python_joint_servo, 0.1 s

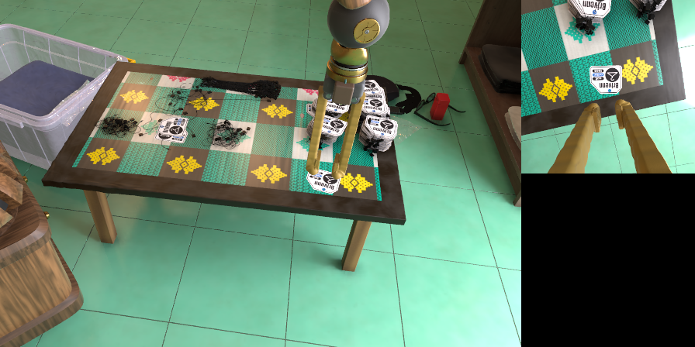R joints 32 63 94 -1 23 -71, 783 -481 99, -1 0 -100, 64 -77 -1, 27. Camera 237 -897 737, 47 53 -71, 78 -63 4
arm.servo_j([0.560, 1.106, 1.638, -0.013, 0.407, -1.242])
arm.gripper.move(0.027)

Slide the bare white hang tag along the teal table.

arm.servo_j([0.526, 1.136, 1.609, -0.010, 0.397, -1.280])
